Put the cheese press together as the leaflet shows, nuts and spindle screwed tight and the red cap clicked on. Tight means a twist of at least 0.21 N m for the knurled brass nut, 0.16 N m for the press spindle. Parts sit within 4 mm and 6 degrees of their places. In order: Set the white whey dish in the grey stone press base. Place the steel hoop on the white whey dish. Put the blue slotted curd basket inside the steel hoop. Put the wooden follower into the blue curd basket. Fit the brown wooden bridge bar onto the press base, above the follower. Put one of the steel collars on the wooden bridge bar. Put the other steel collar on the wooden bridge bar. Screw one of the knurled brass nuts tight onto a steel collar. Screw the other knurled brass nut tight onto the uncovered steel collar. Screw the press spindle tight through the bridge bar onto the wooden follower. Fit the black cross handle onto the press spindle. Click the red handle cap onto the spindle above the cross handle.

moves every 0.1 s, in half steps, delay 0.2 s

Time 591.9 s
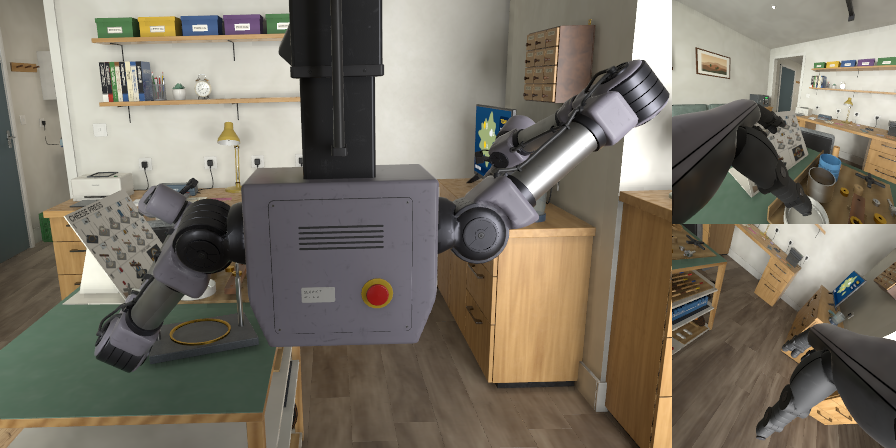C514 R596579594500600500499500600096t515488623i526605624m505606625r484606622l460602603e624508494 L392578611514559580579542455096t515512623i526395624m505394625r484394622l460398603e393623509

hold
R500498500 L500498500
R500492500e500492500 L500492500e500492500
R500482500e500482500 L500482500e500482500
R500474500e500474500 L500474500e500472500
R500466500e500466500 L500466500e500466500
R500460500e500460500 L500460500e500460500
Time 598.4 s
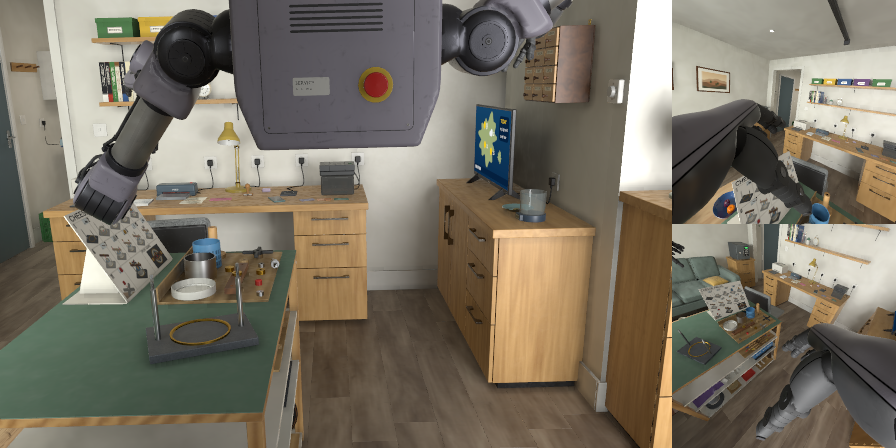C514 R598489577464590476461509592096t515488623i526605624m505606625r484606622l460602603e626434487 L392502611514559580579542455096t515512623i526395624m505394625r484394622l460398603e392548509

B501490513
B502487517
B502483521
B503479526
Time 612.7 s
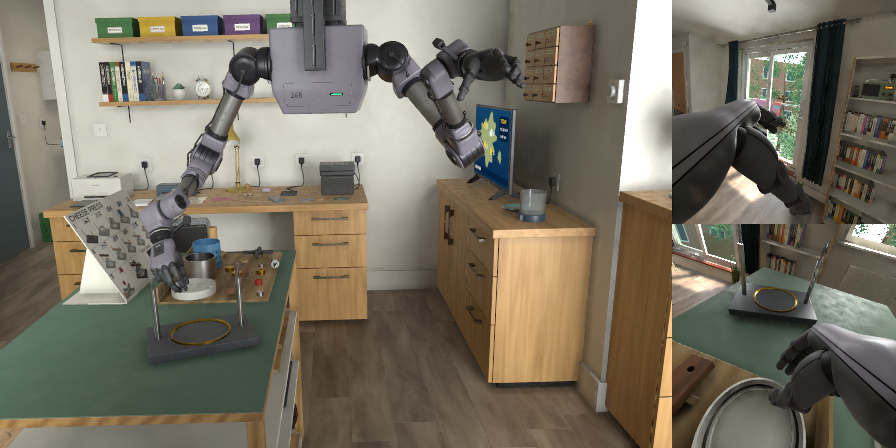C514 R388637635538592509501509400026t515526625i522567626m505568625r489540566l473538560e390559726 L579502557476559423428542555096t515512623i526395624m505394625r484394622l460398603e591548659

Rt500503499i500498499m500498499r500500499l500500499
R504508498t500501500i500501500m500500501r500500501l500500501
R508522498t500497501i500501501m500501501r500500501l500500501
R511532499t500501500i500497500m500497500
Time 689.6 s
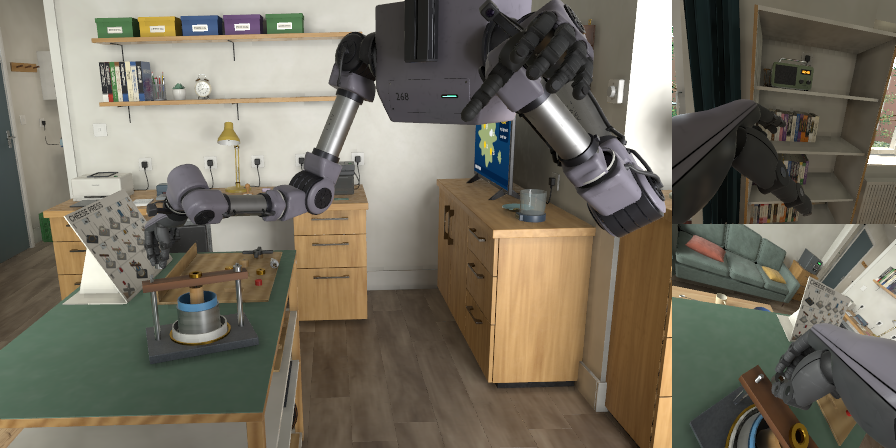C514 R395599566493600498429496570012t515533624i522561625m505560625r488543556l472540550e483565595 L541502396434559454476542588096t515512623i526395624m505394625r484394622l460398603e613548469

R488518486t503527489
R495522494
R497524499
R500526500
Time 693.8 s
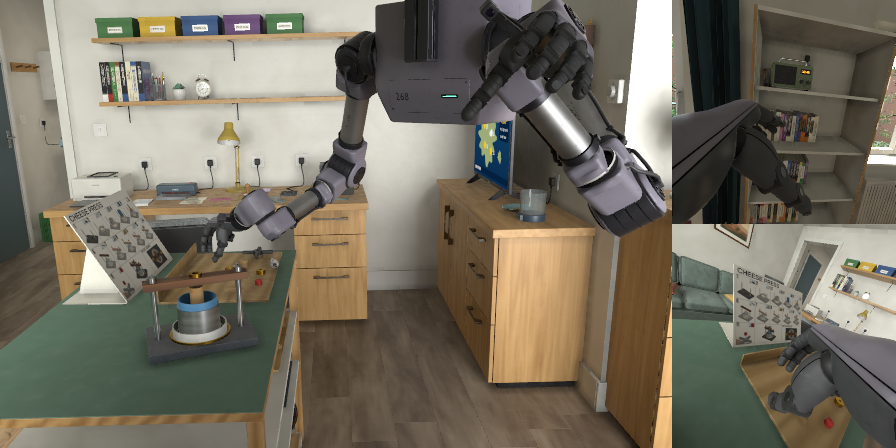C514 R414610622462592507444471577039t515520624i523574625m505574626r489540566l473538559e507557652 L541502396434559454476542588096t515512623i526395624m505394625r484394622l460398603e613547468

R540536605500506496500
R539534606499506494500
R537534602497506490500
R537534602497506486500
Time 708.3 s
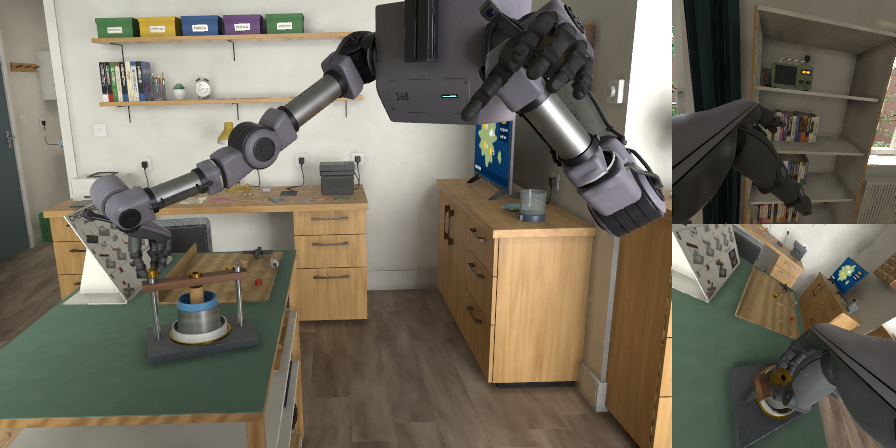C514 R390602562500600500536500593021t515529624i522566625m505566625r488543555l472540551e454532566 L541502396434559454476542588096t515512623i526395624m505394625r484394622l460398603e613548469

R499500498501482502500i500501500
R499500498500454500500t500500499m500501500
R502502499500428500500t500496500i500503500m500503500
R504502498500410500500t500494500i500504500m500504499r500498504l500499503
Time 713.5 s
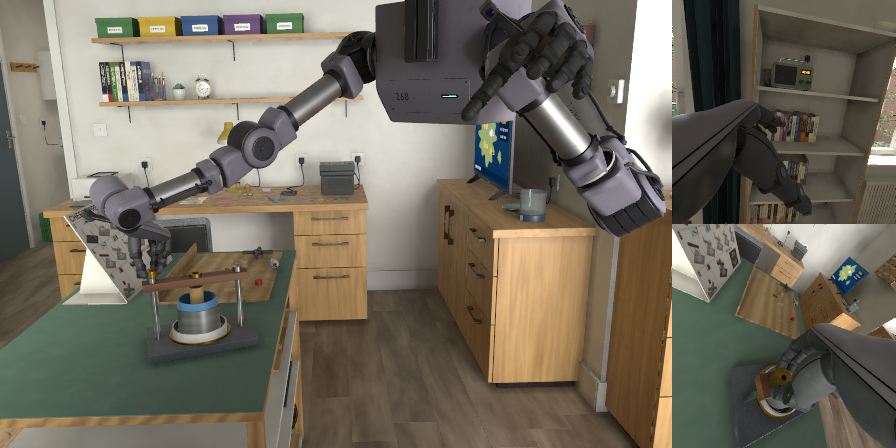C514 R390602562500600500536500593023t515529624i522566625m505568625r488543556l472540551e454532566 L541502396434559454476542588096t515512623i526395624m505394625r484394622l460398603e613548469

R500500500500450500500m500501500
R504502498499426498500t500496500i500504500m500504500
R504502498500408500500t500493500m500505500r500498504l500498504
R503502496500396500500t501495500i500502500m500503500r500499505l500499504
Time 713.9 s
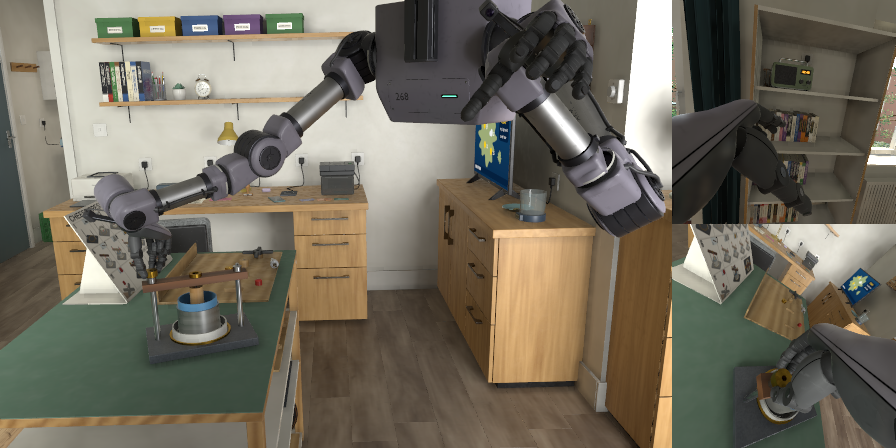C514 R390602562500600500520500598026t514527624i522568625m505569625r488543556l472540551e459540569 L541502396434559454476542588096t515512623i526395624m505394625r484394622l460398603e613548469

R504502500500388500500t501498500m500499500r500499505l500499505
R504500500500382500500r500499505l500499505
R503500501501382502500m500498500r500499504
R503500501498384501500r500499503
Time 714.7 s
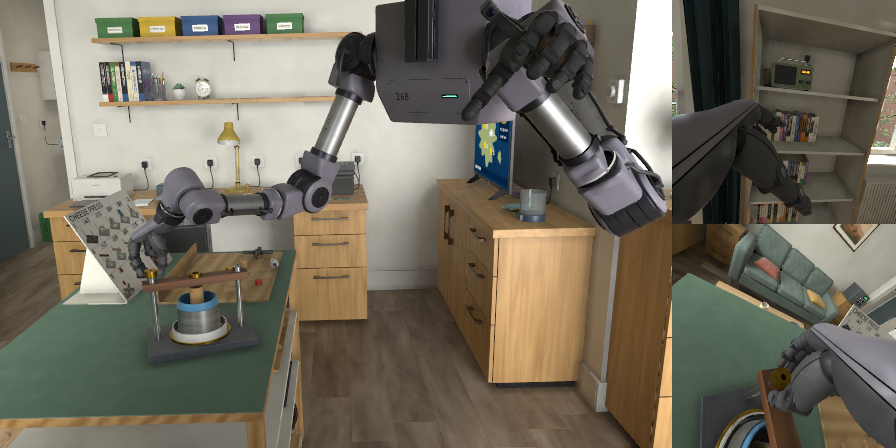C514 R391602562501600501403501525034t515522624i523571625m505571625r489540565l473538559e482565601 L541502396434559454476542588096t515512623i526395624m505394625r484394622l460398603e613547468

R499498503497384499500
R499498503497386499500
R499498503497384499500
R497498504496384497500i500499500
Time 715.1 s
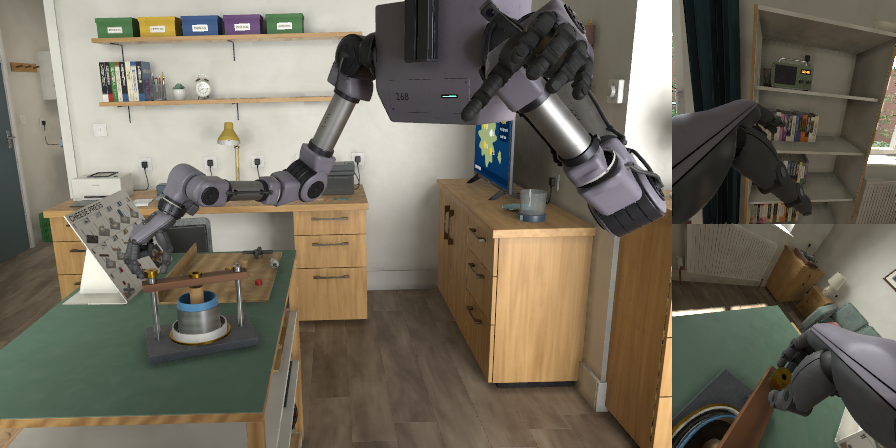C514 R392603562500600502416501446034t515522624i523571625m505571625r489540566l473538559e477561623 L541502396434559454476542588096t515512623i526395624m505394625r484394622l460398603e613547468

R495496503496386497500t500504500i500496500m500496500
R495496503496388497500t500507500i500495500m500495500
R497496499496414497500i500499500m500495500
R499496498498452496500i500501500m500501500
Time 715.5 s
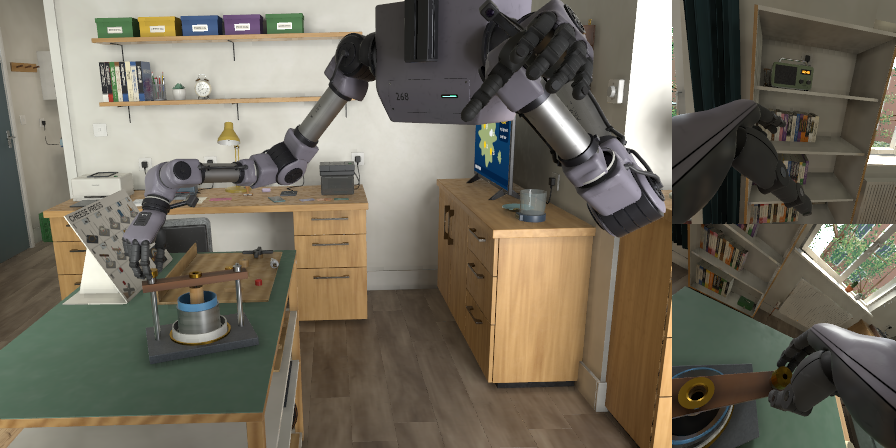C514 R391603563499600502482502402032t515523624i523570626m505570625r489540566l473538559e464550627 L541502396434559454476542588096t515512623i526395624m505394625r484394622l460398603e613548469

R503500501499484498500t500501500i500497500m500499500
R500500500500500500500t501514496i499490498m500492497r500501498l500500499
R500502500502536499500t502526490i499484495m500485494r500500497l500500497
R500502500502580499500t502523492i499487496m500487495r500500497
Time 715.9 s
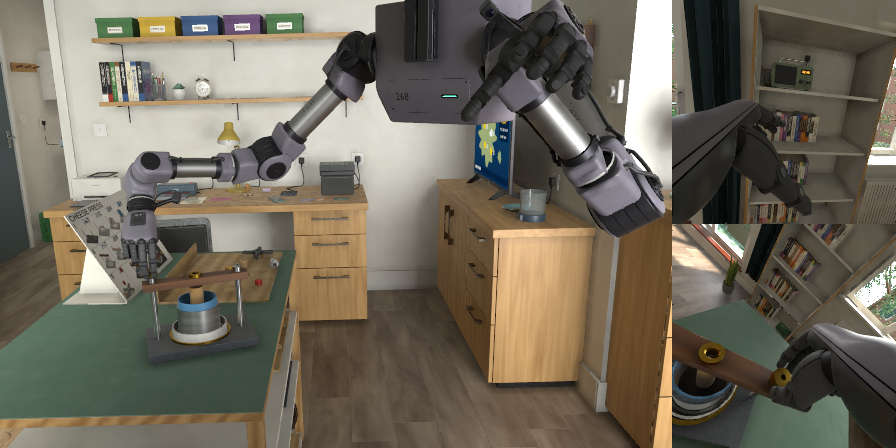C514 R391602563500600500522500402026t515527624i522569626m505569626r489540566l473538559e456547617 L541502396434559454476542588096t515512623i526395624m505394625r484394622l460398603e613548469

R502500499500608500500t502524491i499487496m500487495r500500497l500500498
R502500499499618503500t503527490i499485496m500485495r500500497l500500498
R501500497499618503500t504530488i499483495m500484494r500500497l500500498
R499500498499616503500t504532487i499482494m500482493r500501497l500500498
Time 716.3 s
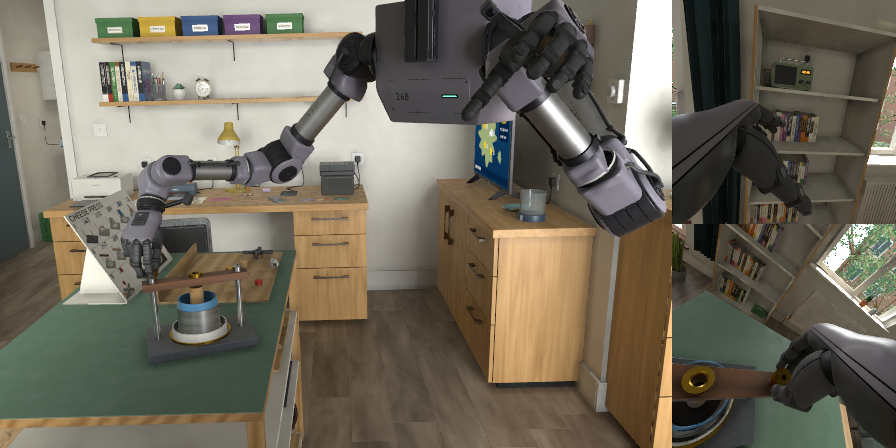C514 R391602562501600501466501406021t515530624i522566625m505567625r489540562l473538556e468553629 L541502396434559454476542588096t515512623i526395624m505394625r484394622l460398603e613547468

R499500498499618503500r500501497l500501498
R499500498501618502500t505531487i499483494m500483493l500501498
R499500498503618501500t505530487i499484494r500501498l500501498
R497500499503620501500
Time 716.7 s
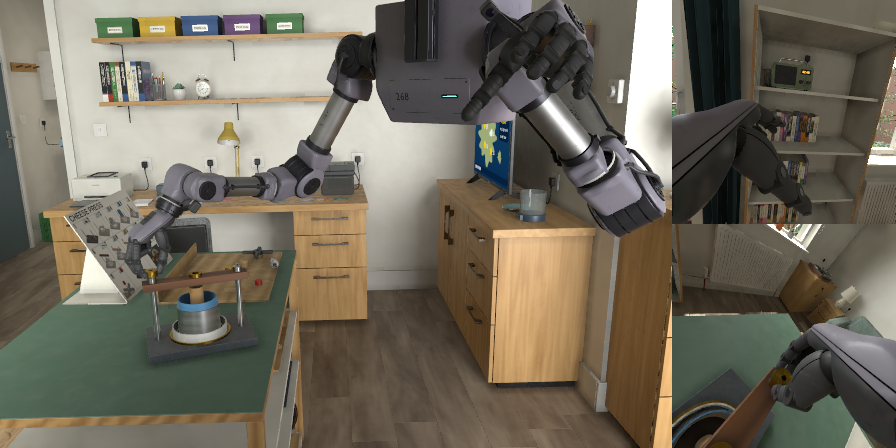C514 R391602562501600500413500451021t514530624i522566625m505567625r488541558l473538554e478561622 L541502396434559454476542588096t515512623i526395624m505394625r484394622l460398603e613548469

R497500499503620501500t504529488i499484495m500484493r500501499l500501499
R497500499503620501500
R497500499503620501500
R497500499503618501500
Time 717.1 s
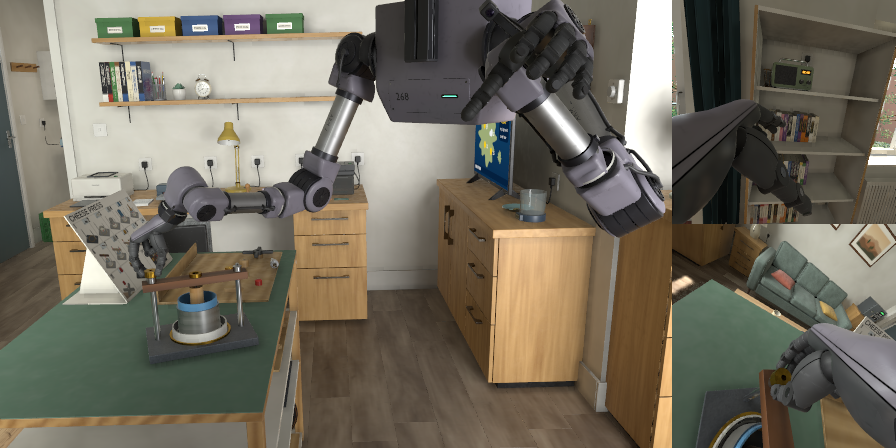C514 R391602561501600499405501531021t515530624i522566625m505566625r488542556l472539552e482565600 L541502396434559453476542587096t515512623i526395624m505394625r484394622l460398603e613548469

R498500501502620499500
R498500501502616499500
R498498501502606499500
R498498501502588499500
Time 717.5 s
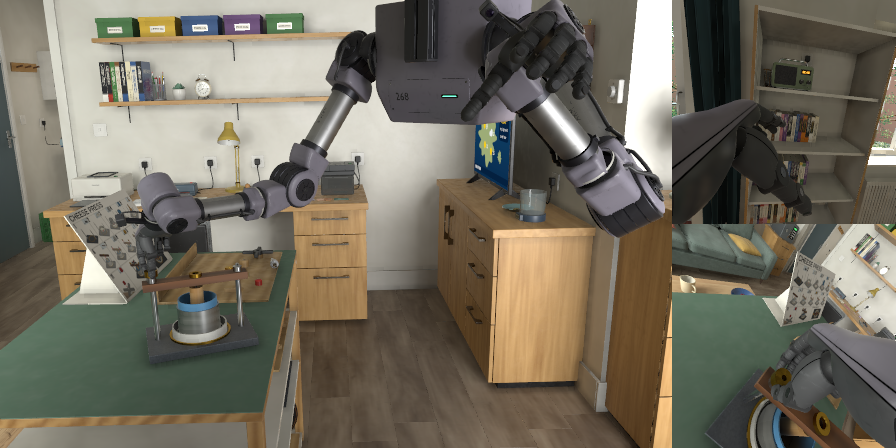C514 R390603561499600499459501591021t515530624i522565625m505566625r488542556l472540551e472556580 L541502396434559453476542587096t515512623i526395624m505394625r484394622l460398603e613548469

R498500501501576497500
R500498500499560498500
R502498499500530500500
R502498499500510500500t505528489i499485495r500501500
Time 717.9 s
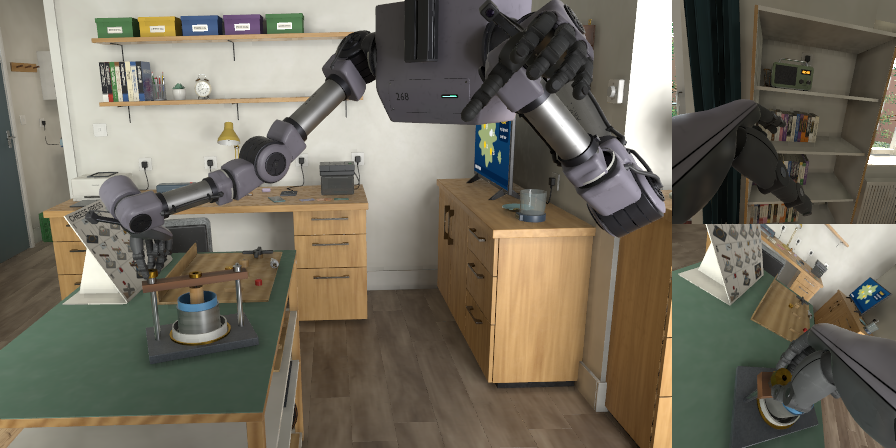C514 R390603562500600500523500597021t514530624i522565625m505567625r488542556l472540551e457538568 L541502396434559454476542587096t515512623i526395624m505394625r484394622l460398603e613548469

Rt504521493i499489497m500488496r500501499l500501499
hold
Rt502511497i500494498m500494498
R500500500500498500500t499500500i500499500m500499500r500499501l500499501
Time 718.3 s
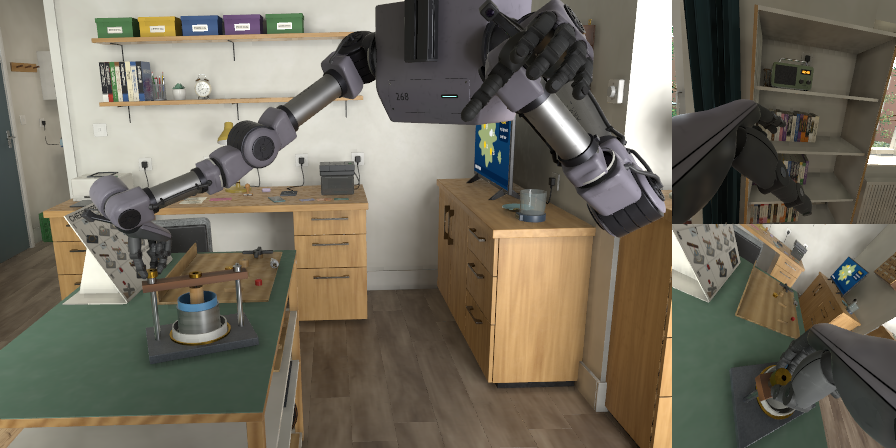C514 R390602562500600500536500593021t515530624i522566625m505567625r488543556l472540551e454532565 L541502396434559454476542588096t515512623i526395624m505394625r484394622l460398603e613548469

R500500500500496500500i500500499m500500499
R500500500500494500500t500500499i500501500m500501500
R499500498500478500500t500500499
R499500498500450500500t500499500i500501500m500501500
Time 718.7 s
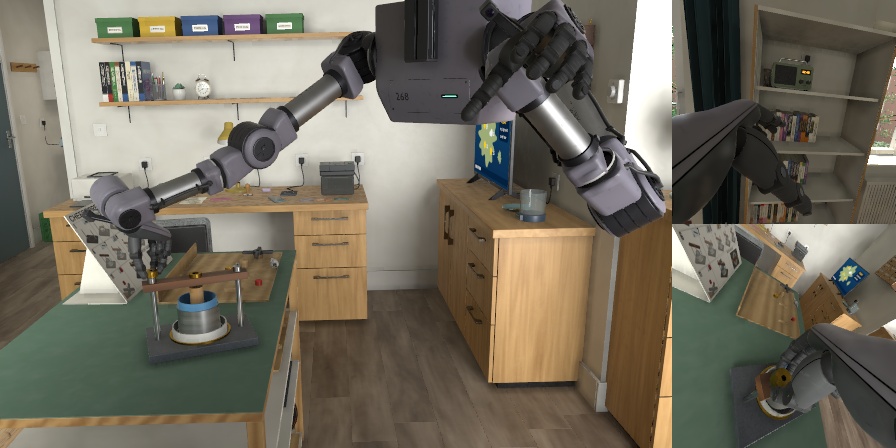C514 R390602562500600500535500594024t515528624i522567626m505568626r488542556l472540551e454532566 L541502396434559454476542588096t515512623i526395624m505394625r484394622l460398603e613548469

R504502498500426500500t500495500i500504499m500504499
R504502498500410500500i500504500m500505499r500499504l500499504
R504502498500396500500i500502500m500503500r500498506l501498505
R504502500500386500500m500499500r500498506l500498505
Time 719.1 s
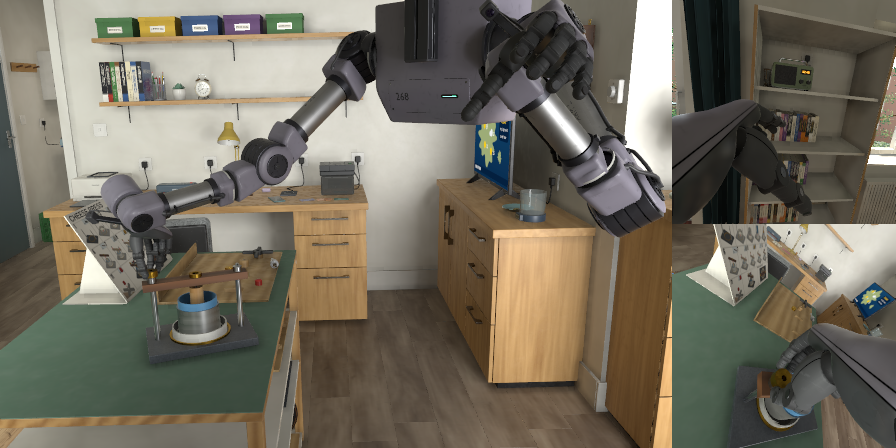C514 R390602561500600500498500600031t515525624i523570625m505571625r488542556l472540552e465549574 L541502396434559454476542588096t515512623i526395624m505394625r484394622l460398603e613548469

R503502501500384500500t500499501r500499505l500499504
R503500501500384500500r500500504
R503500501500386500500
R503500501498382501500l500500501
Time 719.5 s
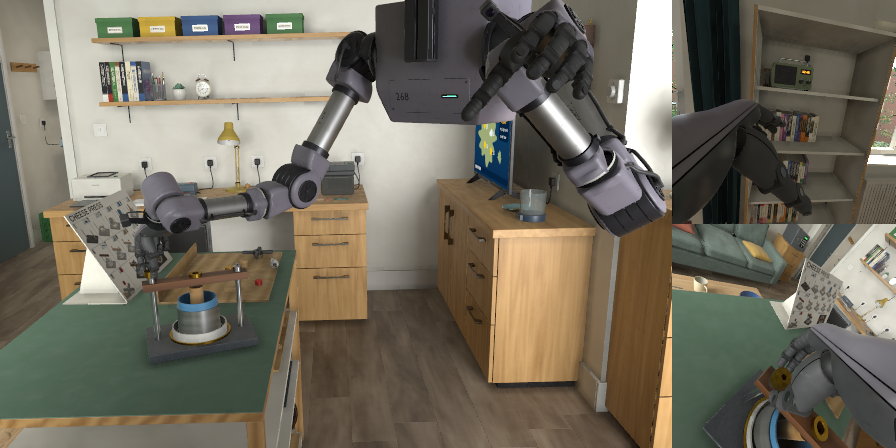C514 R391603561501600500434501575034t515522624i523571625m505572625r489540563l473537558e476560586 L541502396434559454476542588096t515512623i526395624m505394625r484394622l460398603e613547468

R501500502498382501500
R502498504498382501500
R501498502497384499500
R499498503497384499500
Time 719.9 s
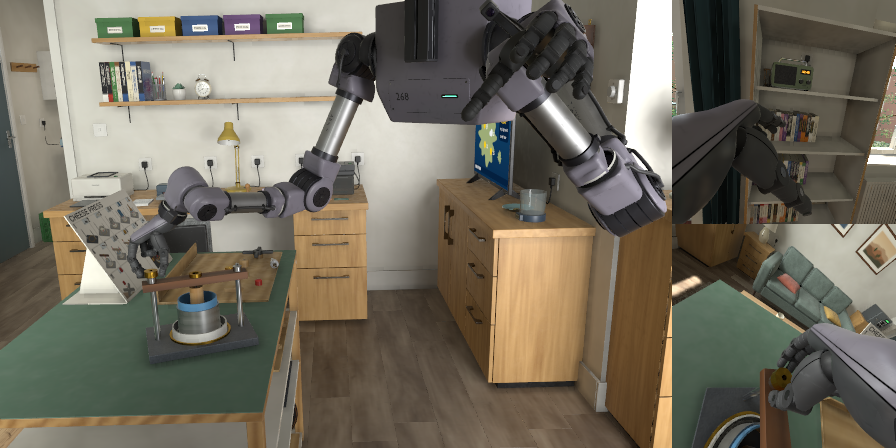C514 R391603562501600501400501504034t515522625i523571625m505572625r489540566l473537559e482565607 L541502396434559454476542588096t515512623i526395624m505394625r484394622l460398603e613547468

R497498504497384499500
R499500503497386499500
R497498504496386497500t500502500
R497498504496384497500t500505500i500496500m500496500
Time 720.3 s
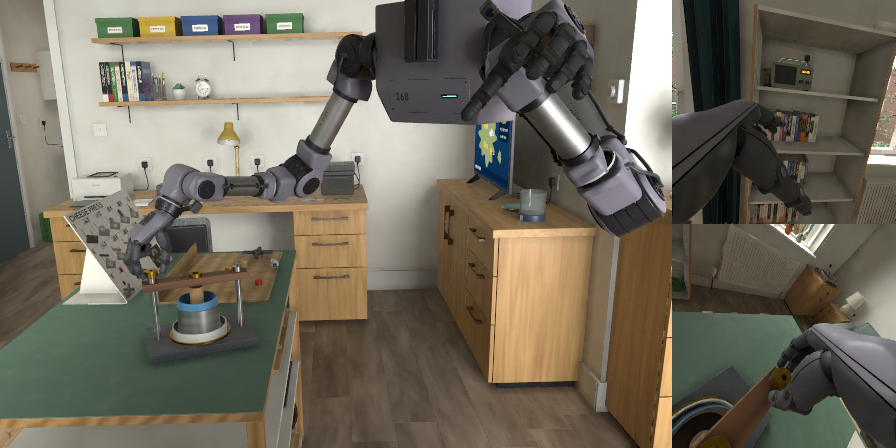C514 R392603562500600502429501430034t515522625i523571625m505572625r489540566l473537559e474558626 L541502396434559454476542588096t515512623i526395624m505394625r484394622l460398603e613548469

R495496503496386497500t500506500m500493500
R497496499496412497500t500505500i500495500m500496500
R499496498496452497500t500505500i500500499m500501500
R503500501499486498500t501509498i500497499m500497499
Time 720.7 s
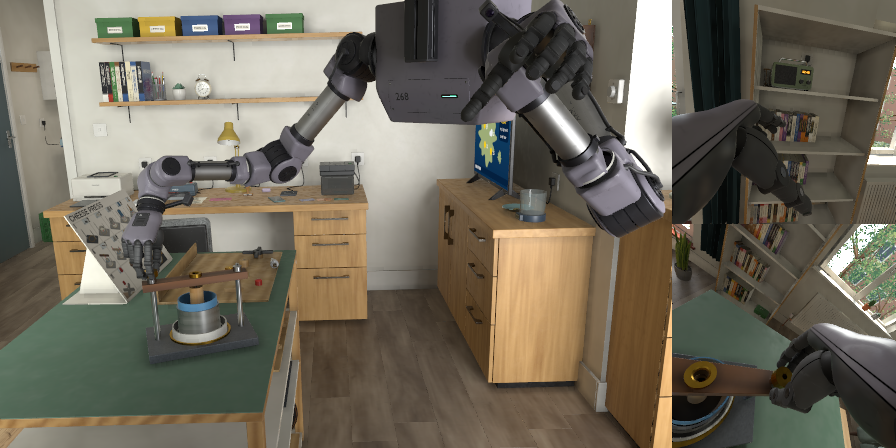C514 R391603563499600501500501400027t515526625i522569625m505569625r489540566l473537559e460549623 L541502396434559454476542588096t515512623i526395624m505394625r484394622l460398603e613548469

R501500502500502500500t502522493i499490498m500489496r500500497l500500498
R500500500502536499500t503528489i499485496m500484494
R500500500502580499500t503523491i499488497m500487495r500500497l500500497
R501500497500606500500t503523491i499487496m500486495r500500497
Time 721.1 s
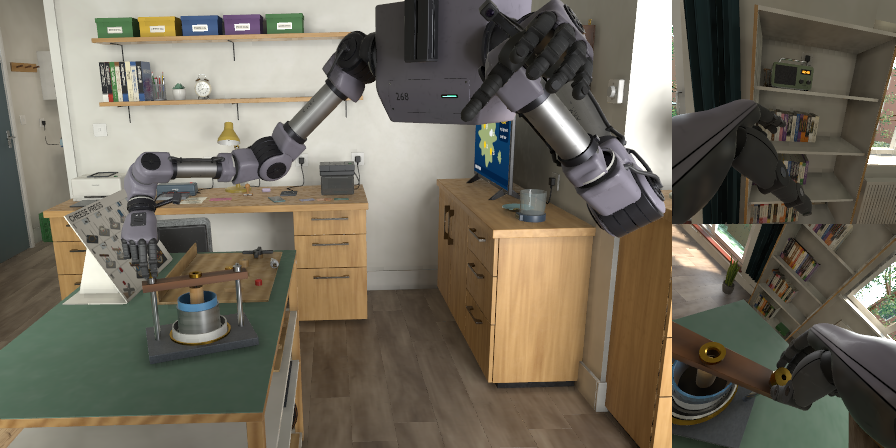C514 R391602563499600500519500402022t515530624i522567625m505568625r489540564l473537558e458548620 L541502396434559454476542588096t515512623i526395624m505394625r484394622l460398603e613548469

R501500497499616503500t503526490i499486496m500485494l500500498
R501500497499618503500t503529488i499484495m500483493r500500497l500500498
R501500497499618503500t504533486i499483495m500482493r500501497l500500498
R498500496501618502500l500501498
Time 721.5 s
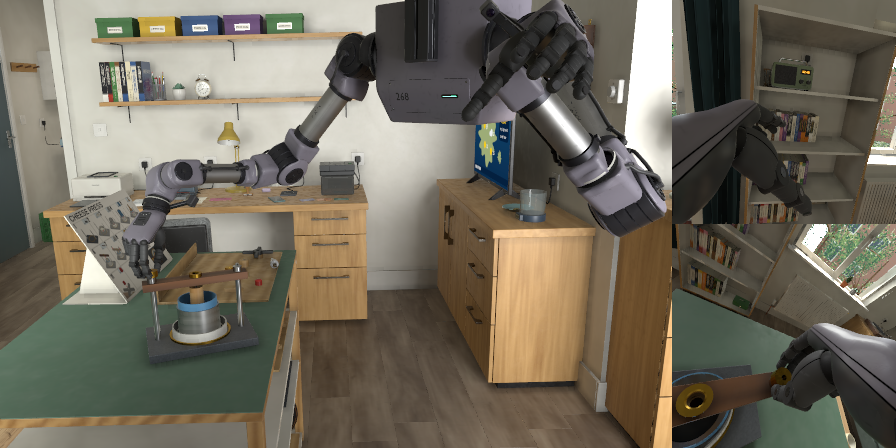C514 R391603562501600501448501414021t515530624i522566625m505567625r489540561l473537556e471556628 L541502396434559454476542588096t515512623i526395624m505394625r484394622l460398603e613548469

R496500497501618502500r500501498l500501498
R497500499503620501500r500501498l500501498
R497500499503616501500t505532486i499486495m500483493
R497500499503616501500t505530487m500484493r500501499l500501499
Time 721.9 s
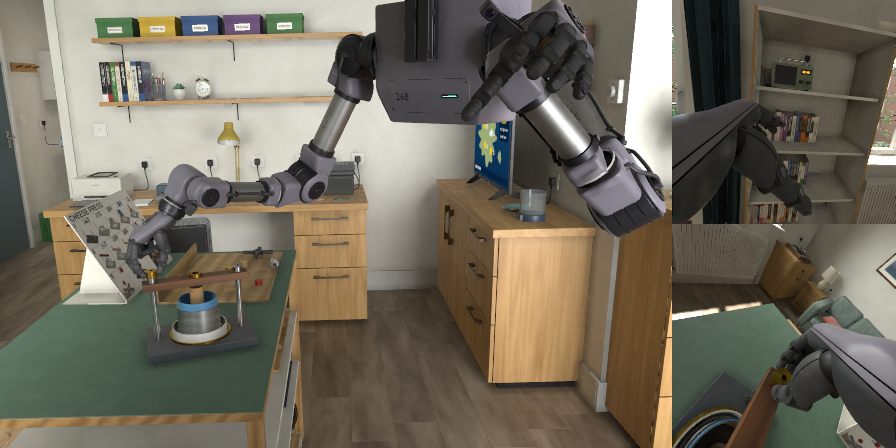C514 R391603561501600499404500471021t514530624i522565625m505567625r488541558l473538553e480563617 L541502396434559454476542587096t515512623i526395624m505394625r484394622l460398603e613548469

R497500499503616501500
R497500499504620498500
R498500501504620498500t505531487l500501499
R498500501504620498500t505532486i499485495m500483493
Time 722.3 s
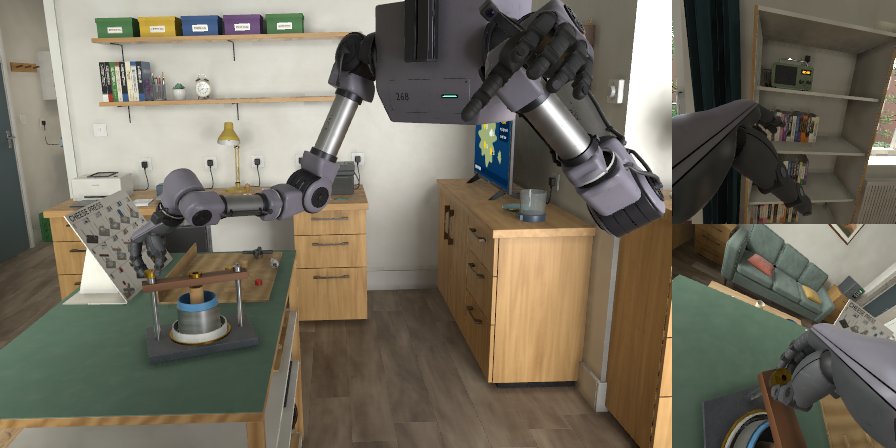C514 R391603561500600498413501550021t514530624i522565625m505566625r488543556l472539552e481564595 L541502396434559453476542587096t515512623i526395624m505394625r484394622l460398603e613548469

R498498501502618499500
R498498501502602499500
R498498501501588497500
R500498500501576497500
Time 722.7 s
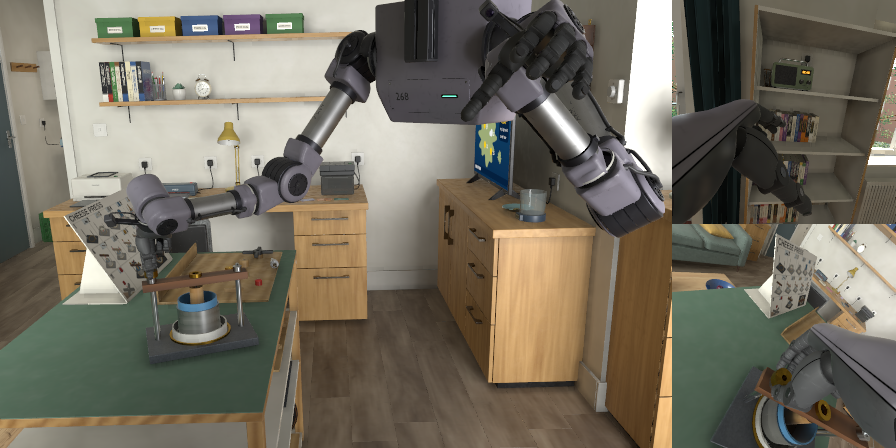C514 R390603561499600499478501598021t514530624i522565625m505566625r488543556l472540551e468552576 L541502396434559454476542587096t515512623i526395624m505394625r484394622l460398603e613548469

R501498502499560498500
R503498501499532498500
hold
Rt505526491i499488497m500486495
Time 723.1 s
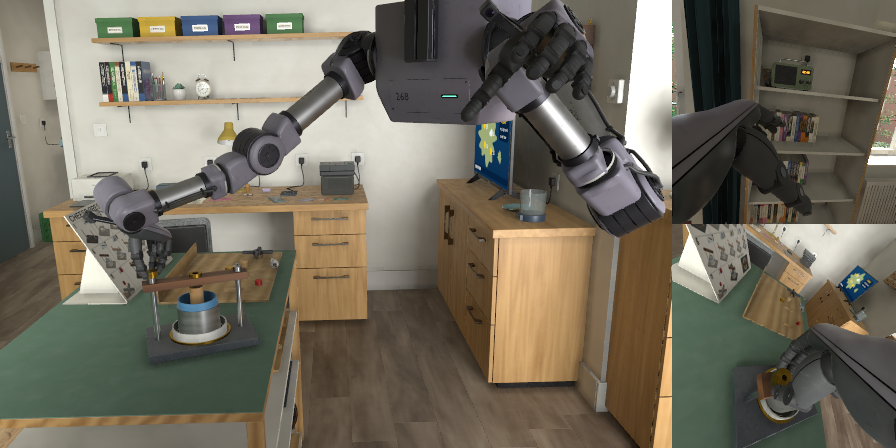C514 R390603562499600500532500595021t514530624i522565625m505567625r488543556l472540551e455534566 L541502396434559454476542587096t515512623i526395624m505394625r484394622l460398603e613548469

Ri499489497
Rt502515496i499493498m500492497
R500500500500498500500t499502500i500499500m500499500
R500500500500496500500t499500500i500500499m500501500
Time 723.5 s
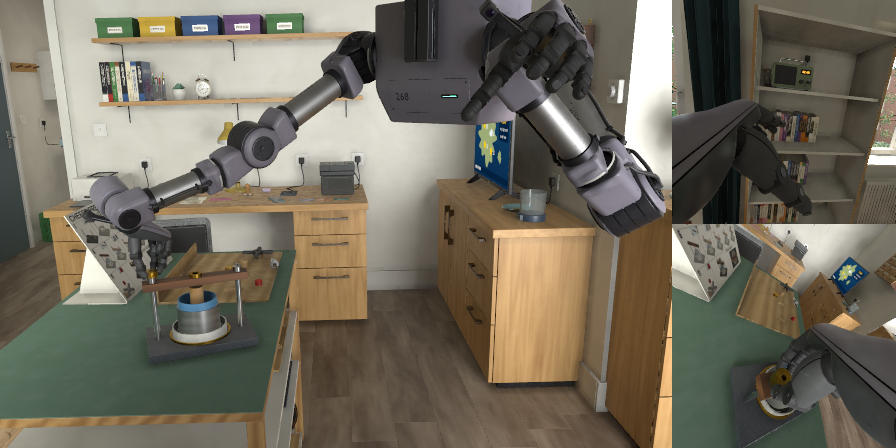C514 R390603562500600500536500593021t515529624i522566625m505566625r488543556l472540551e454532566 L541502396434559454476542588096t515512623i526395624m505394625r484394622l460398603e613548469

R499500498500496500500i500501500
R499500498500482500500t500500499m500501500
R499500498500452500500i500501500
R504502498500428500500t500496499i500504499m500504499
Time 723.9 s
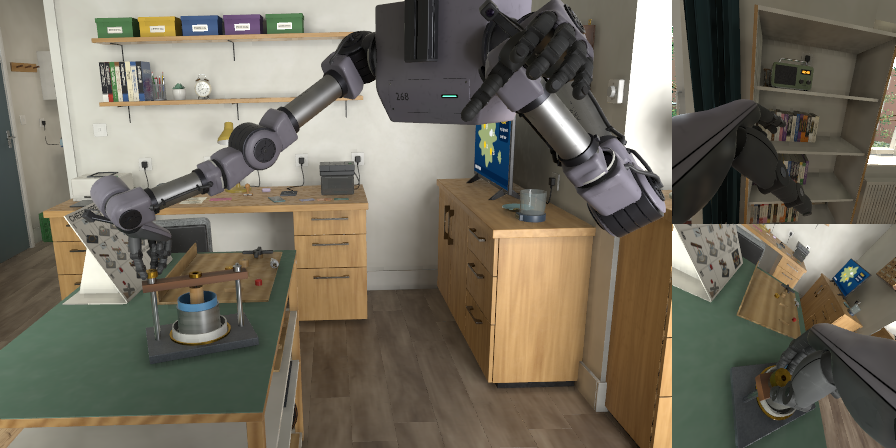C514 R390603562500600500534500594025t515527625i522567625m505568626r488543556l472540551e454533566 L541502396434559454476542588096t515512623i526395624m505394625r484394622l460398603e613548469

R504502498500410500500t500493500i500505500m500505499r500498504l500498504
R504502498500394500500t500495500i500503500m500503499r500497506l500499504
R504502500500386500500m500499500r500498507l500499505
R504500500500384500500t500500501i500499500r500500505l500499505
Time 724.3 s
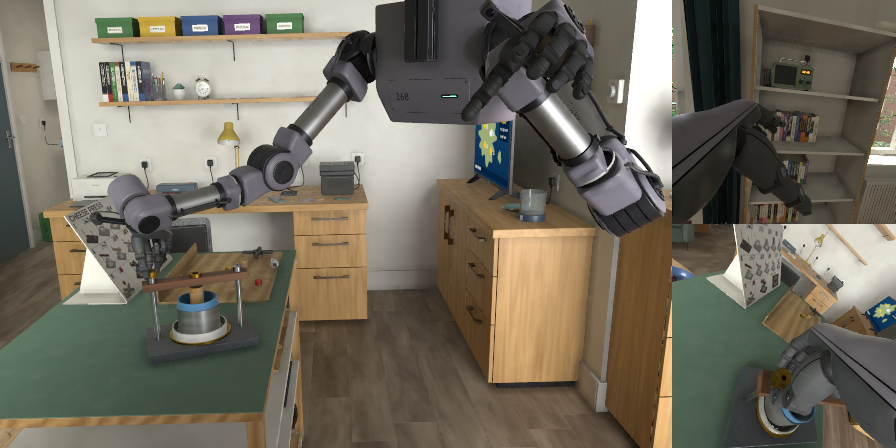C514 R390602561500600499491501600032t515524624i523571625m505572625r488542557l472539552e465548573 L541502396434559454476542588096t515512623i526395624m505394625r484394622l460398603e613548469

R503500501501384502500r500500504
R503500501501382502500
R503500501498382501500l500500501
R501498502498384501500
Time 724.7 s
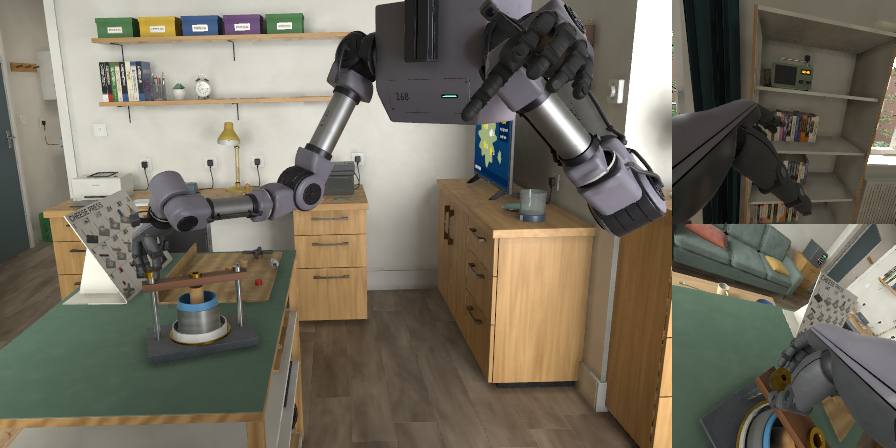C514 R391603561501600500422501563034t515522625i523571625m505571625r489540565l473538558e479562590 L541502396434559454476542588096t515512623i526395624m505394625r484394622l460398603e613547468

R502498504498386501500
R502500504497384499500
R499500503497382499500
R499498503497382499500
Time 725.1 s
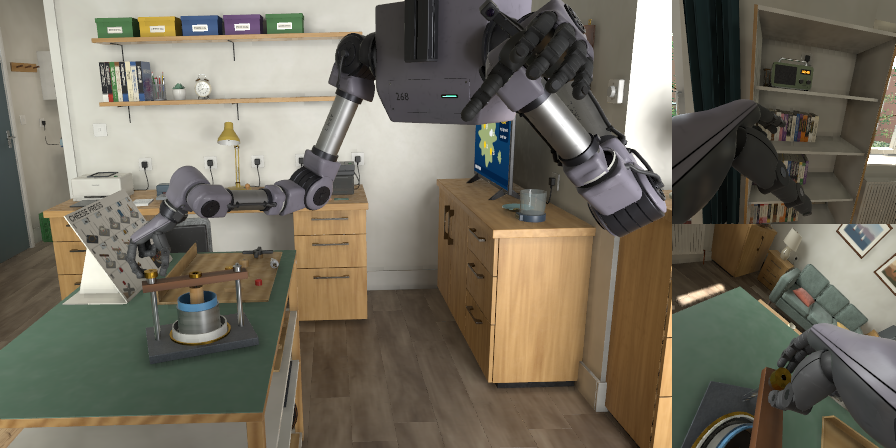C514 R391603562500600501401500486034t515522625i523571625m505571625r489540566l473538559e482565612 L541502396434559454476542588096t515512623i526395624m505394625r484394622l460398603e613547468

R499498503497384499500
R497496504496386497500t500502499i500501500
R495496503496384497500t500506499i500498500m500497500
R495496503497382499500i499494500m500493500
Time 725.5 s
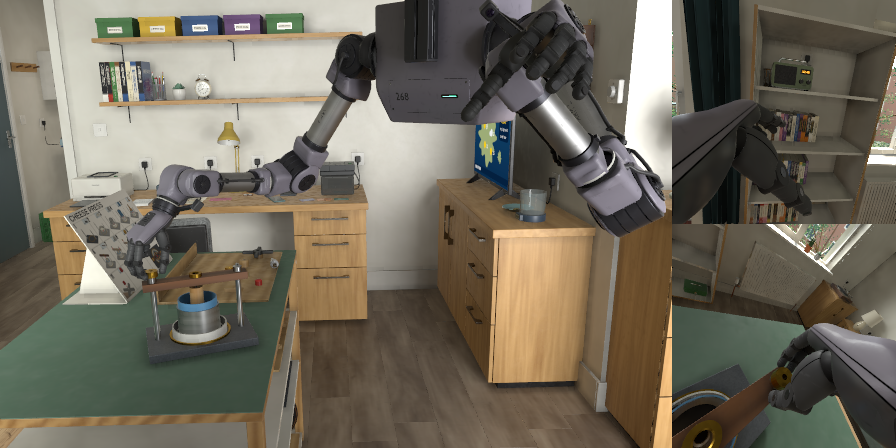C514 R392603562500600502442501418034t515522625i523571625m505571625r489540566l473538559e471556628 L541502396434559454476542588096t515512623i526395624m505394625r484394622l460398603e613548469

R499496498497410499500t500504500i499491500m500496500
R502498499498450496500t500503500i500501500m500501500
Rt501500500i500500499m500499500
Rt502514496i500494498m500492497r500500498l500500499
